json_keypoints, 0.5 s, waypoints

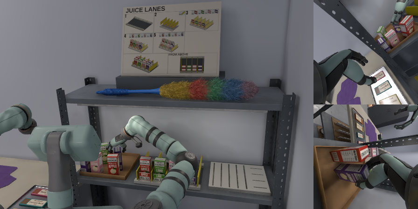R 640 -68 85, 50 8 -87, -16 99 0, 42, tips 13 12 105, 18 66 105, 3 67 105. L 492 208 187, 0 0 -100, -99 13 0, 48, tips 12 -9 104, 17 -70 105, 4 -70 105. Base. Camera -478 -273 648, 96 1 -29, -1 -100 -4
{"right": {"points": [580.9, -77.7, 188.4, 645.4, -98.9, 84.6, 635.2, -37.5, 84.4], "thumb": [12.7, 11.8, 104.6], "index": [17.6, 66.2, 105.2], "middle": [3.2, 67.0, 104.8]}, "left": {"points": [492.1, 208.3, 307.5, 458.1, 212.7, 187.6, 525.3, 204.2, 187.4], "thumb": [12.2, -9.4, 104.4], "index": [17.5, -69.7, 105.4], "middle": [3.7, -69.7, 105.3]}, "base": [0.0, 0.0, 0.000]}

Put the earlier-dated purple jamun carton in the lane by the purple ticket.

{"right": {"points": [581.7, -78.1, 188.8, 644.4, -92.4, 84.5, 636.3, -44.1, 84.6], "thumb": [12.9, 16.9, 104.6], "index": [17.6, 62.0, 105.3], "middle": [3.2, 58.5, 104.8]}, "left": {"points": [491.2, 207.7, 307.7, 457.8, 212.4, 187.7, 525.0, 203.3, 187.8], "thumb": [12.3, -9.2, 104.4], "index": [17.4, -69.8, 105.4]}, "base": [0.6, 1.1, 0.001]}
